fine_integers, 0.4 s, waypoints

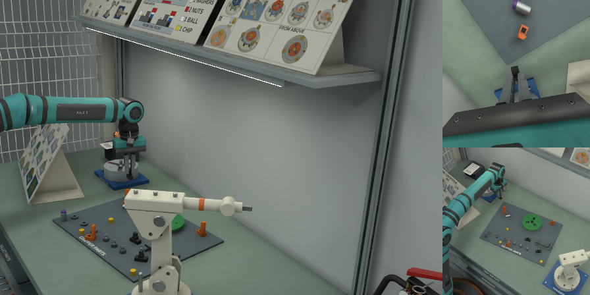R 762 -159 101, 0 0 -100, -88 48 0, 9. Base. Camera -455 -1405 797, 78 54 -33, 58 -81 4
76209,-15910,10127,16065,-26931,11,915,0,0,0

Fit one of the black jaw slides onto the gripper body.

81762,-5921,10661,11595,-29207,52,0,9,8,-1
